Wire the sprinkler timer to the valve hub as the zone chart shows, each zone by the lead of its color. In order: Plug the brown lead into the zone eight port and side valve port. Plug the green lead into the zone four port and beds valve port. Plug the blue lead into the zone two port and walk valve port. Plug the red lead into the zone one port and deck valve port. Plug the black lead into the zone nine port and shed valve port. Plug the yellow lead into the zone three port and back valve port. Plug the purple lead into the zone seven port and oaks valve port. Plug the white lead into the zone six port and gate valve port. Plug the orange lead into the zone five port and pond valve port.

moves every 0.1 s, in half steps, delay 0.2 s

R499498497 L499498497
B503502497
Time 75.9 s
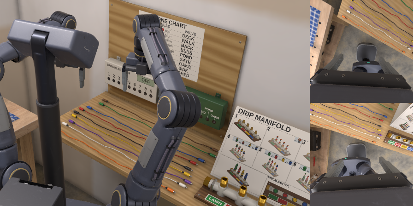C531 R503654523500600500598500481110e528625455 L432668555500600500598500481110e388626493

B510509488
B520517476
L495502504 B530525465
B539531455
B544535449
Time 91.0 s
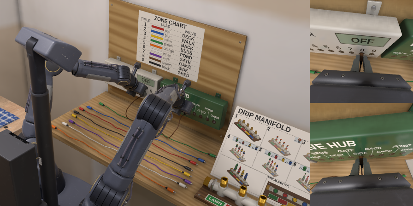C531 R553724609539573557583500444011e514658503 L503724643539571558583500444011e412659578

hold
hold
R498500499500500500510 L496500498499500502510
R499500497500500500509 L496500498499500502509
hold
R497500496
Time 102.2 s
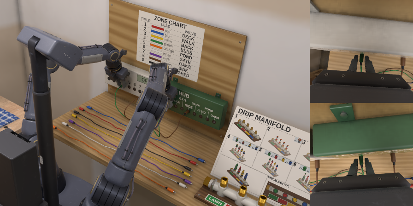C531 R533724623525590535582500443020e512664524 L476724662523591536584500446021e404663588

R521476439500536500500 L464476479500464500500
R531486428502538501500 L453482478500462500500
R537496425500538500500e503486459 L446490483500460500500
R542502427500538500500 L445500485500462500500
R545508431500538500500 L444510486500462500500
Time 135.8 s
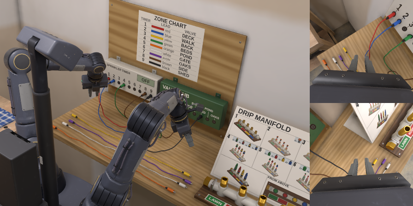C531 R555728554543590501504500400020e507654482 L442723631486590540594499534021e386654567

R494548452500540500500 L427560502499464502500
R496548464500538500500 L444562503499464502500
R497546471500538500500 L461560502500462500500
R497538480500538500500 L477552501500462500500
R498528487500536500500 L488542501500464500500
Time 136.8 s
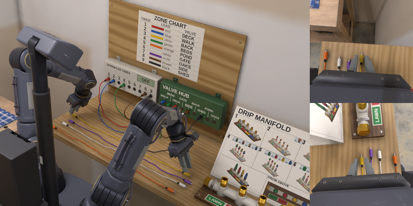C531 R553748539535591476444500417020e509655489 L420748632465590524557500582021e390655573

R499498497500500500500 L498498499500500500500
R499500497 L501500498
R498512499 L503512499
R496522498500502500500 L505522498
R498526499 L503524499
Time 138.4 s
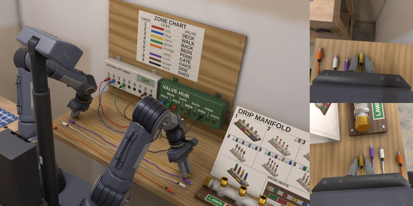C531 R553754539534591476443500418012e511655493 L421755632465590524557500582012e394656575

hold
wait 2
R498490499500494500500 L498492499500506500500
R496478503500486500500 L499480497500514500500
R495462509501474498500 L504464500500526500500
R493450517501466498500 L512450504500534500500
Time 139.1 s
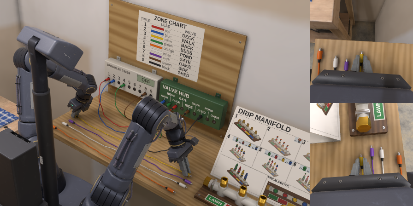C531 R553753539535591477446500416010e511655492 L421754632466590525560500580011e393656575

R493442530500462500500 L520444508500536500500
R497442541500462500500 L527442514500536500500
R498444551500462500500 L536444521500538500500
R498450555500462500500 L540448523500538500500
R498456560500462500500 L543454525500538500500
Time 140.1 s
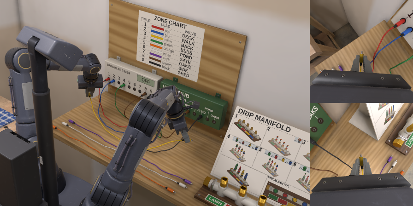C531 R552727567542591506516500401010e509654489 L441727643491591541598500521011e388655571

R507478569501462498500 L553478537500538500500
R506482571503462499500 L553484537500536500500
R508488572503460499500 L552488539501538498500
R510494566500462500500 L550494538503538499500
R510500559500462500500 L543500534502538501500
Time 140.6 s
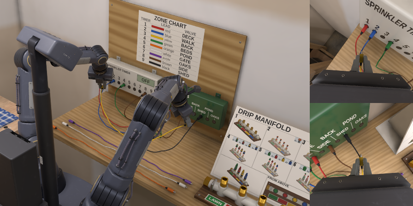C531 R554722585537591520547500412010e511656497 L455723652504591541599501489011e393656576

R510504550500462500500 L537504528500538500500
R509508539501462498500 L528508524501538498500
R508510529503464499500 L520510517501536498500
R504508518502470501500 L512506511500528500500
R503504508500480500500 L506504505500518500500
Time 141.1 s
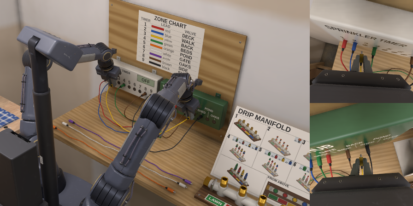C531 R557724599528591532575500434010e516659506 L465724661519591538589500455011e398660584

L503502499500510500500
hold
hold
L498498499
R501500498500498500500
R504500505 L503498504
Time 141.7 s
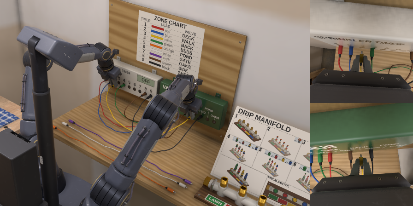C531 R558725601524591535583500444010e519661506 L467725662523591535583500444011e398661586

R506500510 L506498510
R507500513 L507498513501500498500
R510498512501500498500 L508498511
R510498512 L510498512
R511498517504500497500 L512498515504500497500
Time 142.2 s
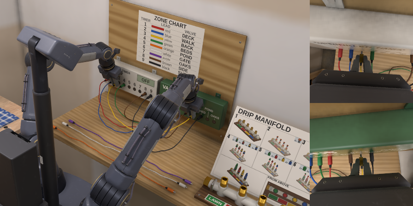C531 R559725603523591535583500444010e520662508 L468725665524591535583500444011e399662588

R512500520 L512498520
R514500521505500496500 L513498523506500497500
R511500517 L512498520
hold
hold
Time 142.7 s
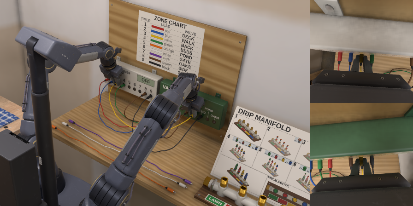C531 R560725605524591535583499444010e521664512 L469725666524590536583500444011e402664590

R504500505503500499500 L504498505501500498500
R497500496502500501500 L497498496500500500500
R498500495 L497498494
R497500496
hold
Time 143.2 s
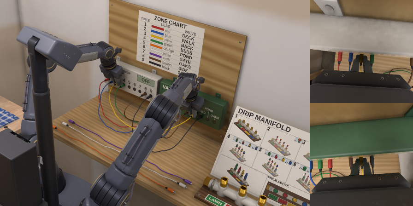C531 R560725605524591535583500444010e520663511 L469725666524591535583500444011e401663590

hold
R497500496500500500510 L497498496498500499510
L497498496498500499509
hold
hold
hold
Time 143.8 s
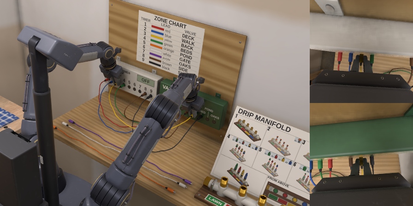C531 R560725605524590536583500444010e520663510 L469725666524590535583500444011e400663589

hold
R498494495500502500500 L497496496500496500500
R497488489500510500500 L493490492500490500500
R492482473500520500500 L482482479500480500500
R485478451500528500500 L468476465500470500500
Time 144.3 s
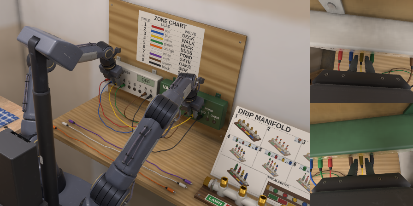C531 R560724604525591534581500441020e519662510 L468724665523591536585500447020e400663588

R483478433500536500500 L458478455502464501500
R483484421500538500500 L448484448502462501500
R484492415500538500500 L443492445500462500500
R485500413500538500500 L441500444498462499500
R486506414499538502500 L443506445500462500500
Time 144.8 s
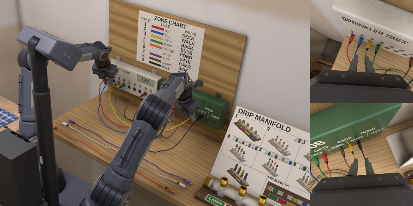C531 R556720588534590526561500421020e514657500 L458720655511590541596500474020e395658579

R487510412499538502500 L441510444499462502500
R488514415500538500500 L443514445499462502500
R489520413498538499500 L443518445500462500500
R492524417498538499500 L446522447500462500500
R493526418500538500500 L446528447498462499500
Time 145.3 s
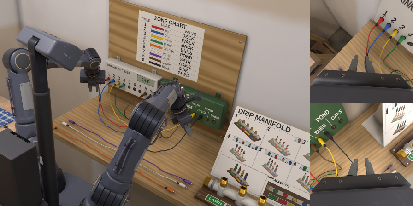C531 R553724562541590511526500403020e508654482 L441723639495590543599500513020e383654567

R495532419499538502500 L445534449498462499500
R497536419499538502500 L447538450500462500500
R499542425500538500500 L453542455500462500500
R500548430500538500500 L456548459499462502500
R504550441500538500500 L464550465499462502500
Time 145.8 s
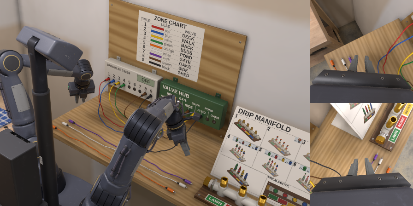C531 R552732543542591497494500400020e506655474 L428732627482590539590499544020e377654563

R506546454500538500500 L473550474500462500500
R507542465500536500500 L482544482498462499500
R506536476500536500500 L489536487498462499500
R504526484500532500500 L493526492500468500500
R503516490500524500500 L496516495500476500500
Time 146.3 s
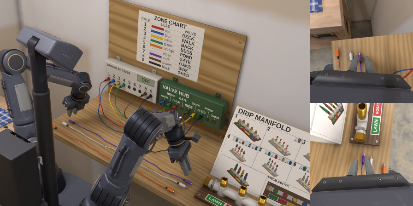C531 R553746529538590481456500410020e507655476 L420746619468591528566500575020e382654566

R500508496500514500500 L497508496500486500500
R499502497
hold
R498498499500500500500
hold
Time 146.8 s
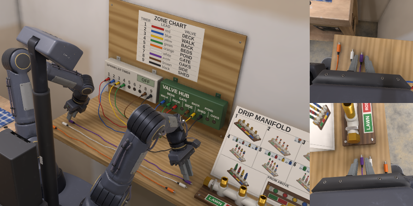C531 R554748528536590477445500416020e508655479 L420748619465591524556500583020e385654568

R498506499 L500506500
R498516499 L503518499
R498524499500502500500 L501524498
R498522499502504501500 L500522500501502498500
R498516499 L498516499
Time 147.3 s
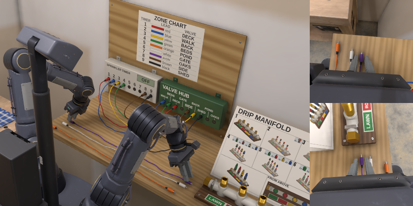C531 R554751528536590476445500417020e508655481 L420751619465591524556500583020e386654569

R498510499 L499510497
R499506497 L500506500
L500502500
hold
R497498501500500500480 L498500499500500500480
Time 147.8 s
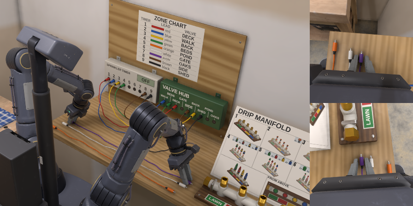C531 R554754528535591476444500417020e509655483 L420755619465591524557500582020e388655570

hold
hold
hold
hold
hold
hold
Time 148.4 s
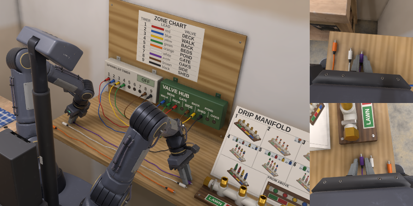C531 R554754528535591476443500417020e509655483 L420755619465591524557500582011e388655570

hold
hold
hold
R497490501500492500500 L499490497500506500500
R495480504500484500500 L503476499500514500500
R492464511500476500500 L513456500501526498500
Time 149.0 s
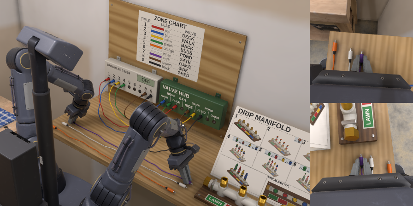C531 R554754528535591477444500417011e509655483 L420754619465591524557500582011e387655570

R492450520500468500500 L527442505500534500500
R498440535500462500500 L543438509500536500500
R505442543500462500500 L557440512500536500500
R513444552500462500500 L568444517500538500500
R519448555500462500500 L572452517500538500500
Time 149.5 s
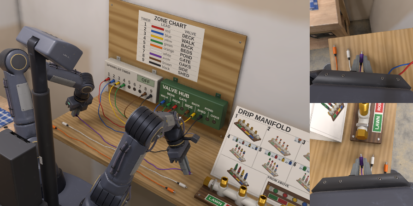C531 R553742535540591487469500405011e506655475 L428741621474591533577500563011e382654566

R521456559501462498500 L574460518500538500500
R525460560501462498500 L577462520501538498500
R529462560501462498500 L579466521501538498500
R529468560500462500500 L579470521502538501500
R531472561500462500500 L578472523502538501500
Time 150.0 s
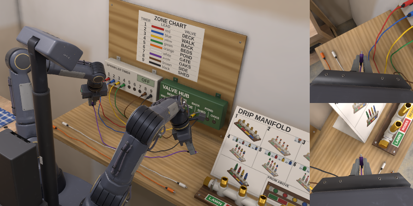C531 R558731549542591501502500400011e507654478 L446730625486591539594500535011e388654569

R533474562501462498500 L580476524501538498500
R534478565501462498500 L581480527501538498500
R534484565500460500500 L583484527501538498500e541516535
R535490563502460501500 L580488528501536498500
R534494561503462499500 L575492530500538500500
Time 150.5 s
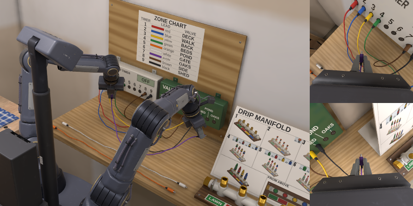C531 R568723568538591517540500408011e512656490 L471723633502591542600500496011e401657577

R529498553501462498500 L567498528500538500500
R523504546501462498500 L556504527501538498500
R517506536501462498500 L543508522501538498500
R513508527500464500500 L529508518501536498500
R507508517500472500500 L518508514501528498500
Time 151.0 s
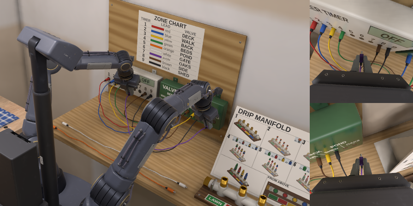C531 R576723583531591529568500426011e518659498 L489722640515591539593500464011e409661584

R503506508501480498500 L510506507500518500500
R499500502501490498500 L504502502500510500500
R498498499
hold
hold
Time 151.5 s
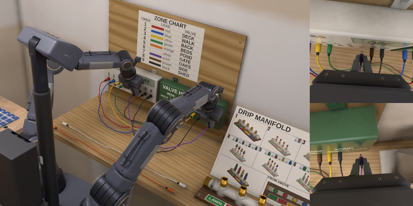C531 R578725587524591535583500444011e522662500 L494725643524591535583500444011e410663588

hold
R503498504500498500500 L500500504
R504498509 L503500511
R507498513 L506500514502498501500
R507498513 L507500513
R509498514503500499500 L510498512
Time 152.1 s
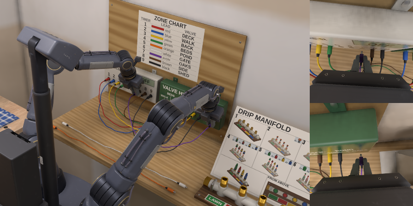C531 R579725589523591535583500445011e523663502 L495725645524591535583500444011e411664589

R510498516504500497500 L510498516504500497500
R512500520504500497500 L512498520
R512498520504500497500 L513498523505500496500
R510498516504500497500
L510498516
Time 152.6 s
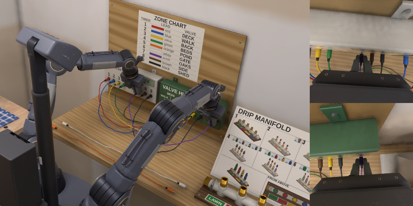C531 R581725591523591536583500445011e525665506 L496725647523591535583501445011e414666591

hold
hold
R503500506504500497500 L502498505504500497500
R497500496501500498500 L496498495501500498500
R496500495 L494498495500500500500
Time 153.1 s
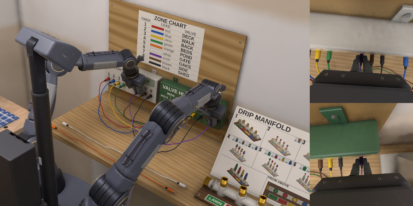C531 R581725591523591535583500445011e525665506 L497725648523591535583500445011e415667591

hold
R497500496500500500500
hold
R497500496500500500510 L496500495500500500510
R497500496500500500509
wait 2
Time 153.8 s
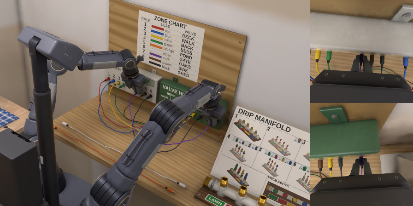C531 R581725591524590536583500445011e524664504 L497725648524590536583500444011e413665590

L496498495
hold
R498498499500502500500 L498498499
R495492493500506500500 L492492494500494500500
R489484483500514500500 L482484486500484500500
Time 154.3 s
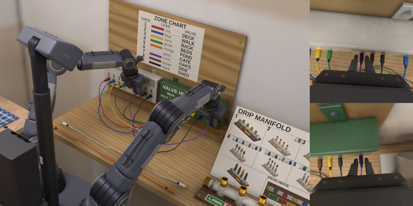C531 R581725591523591535583500445020e524664504 L496725647524590536583500444021e413665590

R479478467500524500500 L461478475500474500500
R470476450500534500500 L439476466500468500500
R464480436500538500500 L422482459500464500500
R457488428500538500500 L410490457500462500500
R456496425500536500500 L408498461500462500500
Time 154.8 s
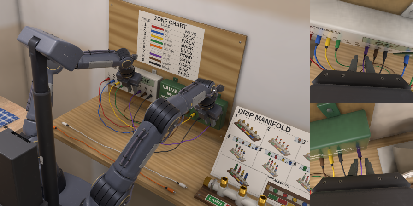C531 R576721582530591529569500428020e516658496 L486720642516590540593500463021e406659582

R458502426499538502500 L409502463500462500500
R458508426499538502500 L407508463499462502500
R458512426500538500500 L405512462499462502500
R458514426500538500500 L407514463498462499500
R458518424499538502500 L409518463498462499500
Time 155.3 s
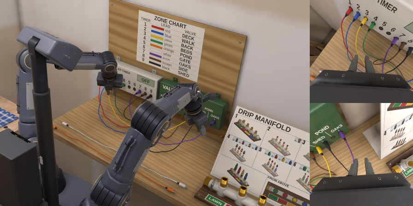C531 R564721562539591517540500408020e508655480 L461721631501590543600500498021e390655571

R460524425499538502500 L409522466500462500500
R462530426500540500500 L409526466499460502500
R464534427500540500500 L410532464499460502500
R467540429499538502500 L414538466500462500500
R472546433499538502500 L417542468500462500500
